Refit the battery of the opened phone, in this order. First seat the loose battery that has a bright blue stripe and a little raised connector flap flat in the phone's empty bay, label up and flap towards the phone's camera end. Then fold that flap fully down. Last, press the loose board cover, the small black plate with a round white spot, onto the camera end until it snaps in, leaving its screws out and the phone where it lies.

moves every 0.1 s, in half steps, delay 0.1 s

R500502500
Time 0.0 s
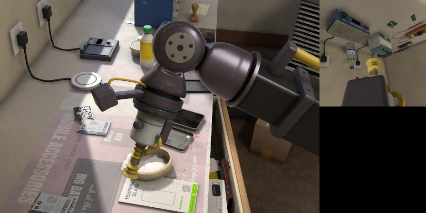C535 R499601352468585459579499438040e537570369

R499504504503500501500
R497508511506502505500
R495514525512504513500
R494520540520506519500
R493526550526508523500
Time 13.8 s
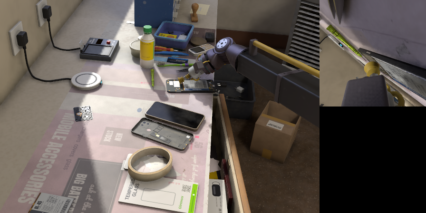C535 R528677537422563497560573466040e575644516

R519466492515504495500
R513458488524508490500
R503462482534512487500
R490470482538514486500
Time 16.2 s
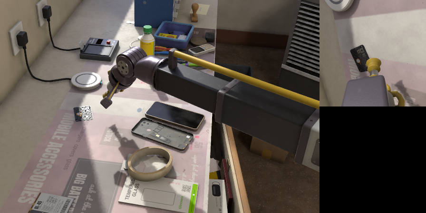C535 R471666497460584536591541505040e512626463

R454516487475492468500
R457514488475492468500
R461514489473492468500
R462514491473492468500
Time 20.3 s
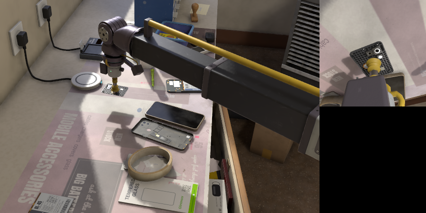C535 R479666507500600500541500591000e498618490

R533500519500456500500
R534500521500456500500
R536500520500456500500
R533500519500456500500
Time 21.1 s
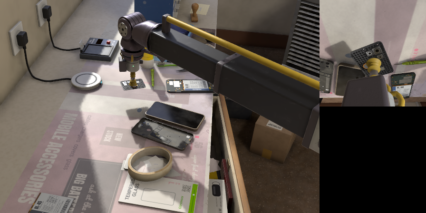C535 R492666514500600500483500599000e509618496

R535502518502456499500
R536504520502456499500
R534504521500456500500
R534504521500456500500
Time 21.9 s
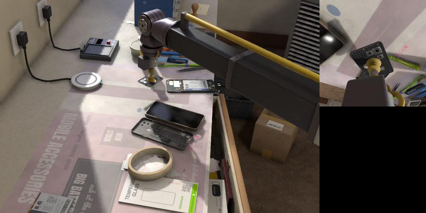C535 R505666522500600500431500573000e522618503

R536506522500456500500
R536508522500456500500
R538508522500458500500
R541512523500458500500
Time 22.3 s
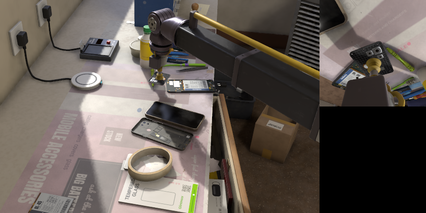C535 R512667526500600500413500550000e528619506

R541514523500458500500
R538516522502460499500
R536518522502466499500
R529520518500476500500
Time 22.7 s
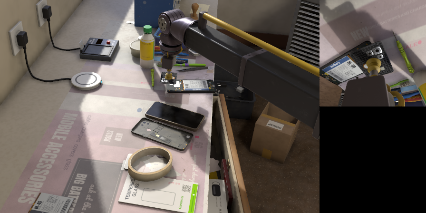C535 R520669531500600500403500524000e535621510

R521520512500486500500
R511514507
R505508503500498500500
hold
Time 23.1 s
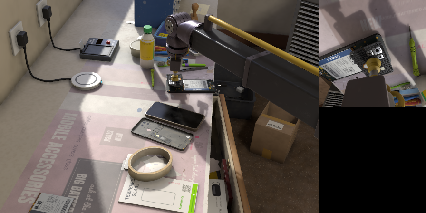C535 R525672533500600500401500512000e539623512

hold
hold
R500508500
R499516503
R499522503
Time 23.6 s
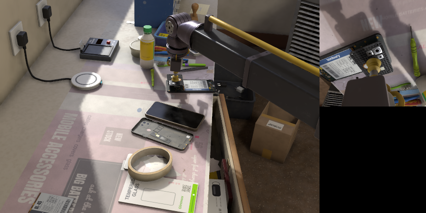C535 R525672533500600500401500512000e539624513

R501522502
R500520500
R500516500
R500516500
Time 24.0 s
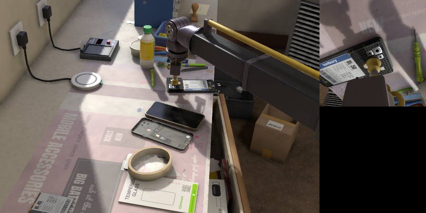C535 R525676534500600500401500512000e539627513

R500516500
R500520500
R500526500
R500528500
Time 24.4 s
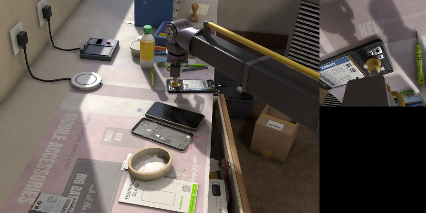C535 R524678534499600500401499512000e539629513

R500530500
R500528500
hold
hold
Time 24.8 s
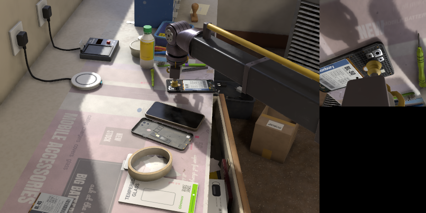C535 R524679534499600500401499512000e539630513

hold
R500514500499500498530
R500506500
R500496500
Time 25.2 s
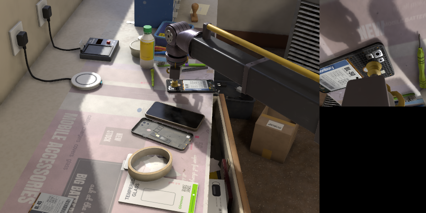C535 R524680534500600500401500512000e539630513

R502484499501500502500
R505466494508500506500
R507450489516500512500
R511442482524500518500
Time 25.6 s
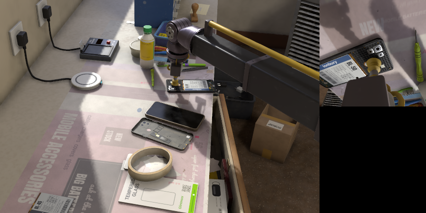C535 R525675533498600503401497512040e539627512

R514448479529500520500
R516458478534500523500
R516462476534500523500
R516468476534500523500
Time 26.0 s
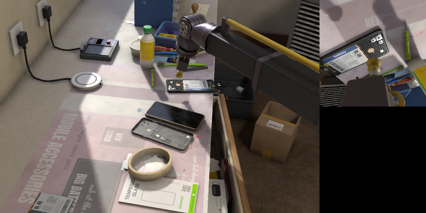C535 R528665529484596523402482510040e548619499

R516470476535500525500
R516472478535500525500
R518474478535500525500
R518474476534500523500
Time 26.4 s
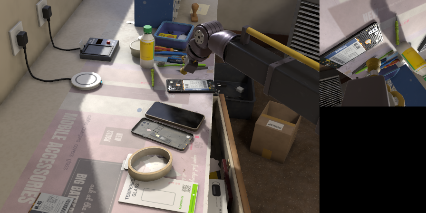C535 R531658525470585544407465504040e558618484

R516476476534500523500
R514476477532500523500
R514480479530500522500
R512484484524500518500
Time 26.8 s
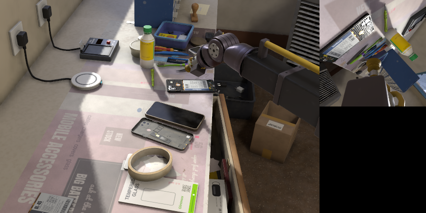C535 R534653520458567561413451494040e567620471

R509490489516500512500
R505496494508500506500
hold
hold
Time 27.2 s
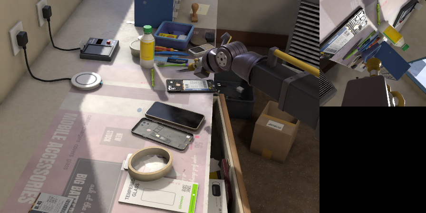C535 R535651518453558567417446489040e572623465

hold
hold
hold
hold
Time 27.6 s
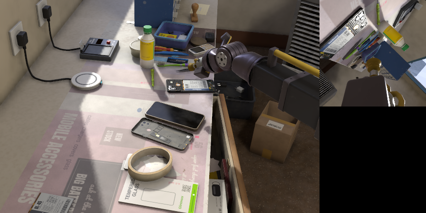C535 R535651518454558567417446489040e572623465

hold
hold
hold
hold
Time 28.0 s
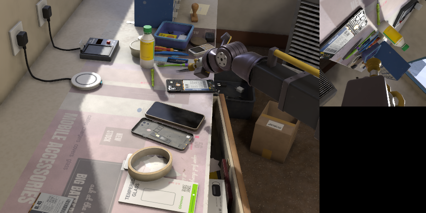C535 R535651518454558567417446489040e572623465

done
